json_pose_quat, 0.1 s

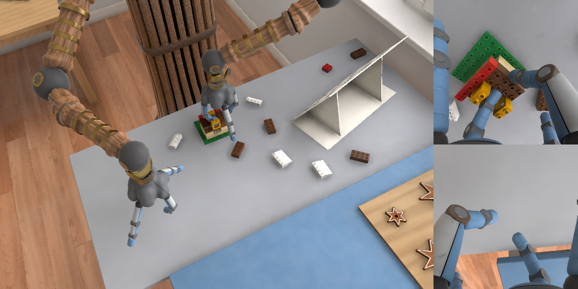R 717 -388 123, 0 0 -100, 79 61 0, 41, tips 0 -31 179, 144 0 159, 0 30 178, -146 0 158. L 439 -35 72, 0 1 -100, 4 100 1, 25, tips 0 21 178, 123 0 175, -1 -23 177, -115 0 177. Base. Camera 1342 -358 1197, -56 18 -81, 42 90 -9
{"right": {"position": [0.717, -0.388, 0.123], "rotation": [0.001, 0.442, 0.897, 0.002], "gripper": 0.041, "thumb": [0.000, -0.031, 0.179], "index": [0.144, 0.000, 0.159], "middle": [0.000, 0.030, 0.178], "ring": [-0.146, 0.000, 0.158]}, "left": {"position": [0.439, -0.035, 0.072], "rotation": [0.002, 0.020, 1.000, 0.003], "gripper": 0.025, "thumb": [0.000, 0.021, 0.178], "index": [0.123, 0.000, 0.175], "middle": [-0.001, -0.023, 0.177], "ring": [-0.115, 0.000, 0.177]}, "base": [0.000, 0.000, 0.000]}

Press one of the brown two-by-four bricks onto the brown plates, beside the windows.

{"right": {"position": [0.718, -0.388, 0.123], "index": [0.147, 0.000, 0.157], "middle": [0.000, 0.029, 0.178]}, "left": {"position": [0.439, -0.035, 0.069], "rotation": [0.000, 0.019, 1.000, 0.004], "gripper": 0.010, "thumb": [0.000, 0.003, 0.168], "index": [0.130, 0.000, 0.170], "middle": [0.000, 0.002, 0.163]}}
